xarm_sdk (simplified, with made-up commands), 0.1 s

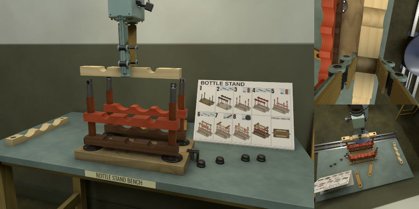R 675 -112 343, 0 0 -100, -100 -1 0, 40. Base. Camera -90 -447 412, 93 28 -23, 29 -96 0
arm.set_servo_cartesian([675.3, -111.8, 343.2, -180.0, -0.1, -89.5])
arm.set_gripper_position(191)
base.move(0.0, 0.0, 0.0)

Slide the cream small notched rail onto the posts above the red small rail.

arm.set_servo_cartesian([675.3, -111.8, 334.2, -180.0, 0.0, -89.5])
arm.set_gripper_position(141)
base.move(0.0, 0.1, 0.0)
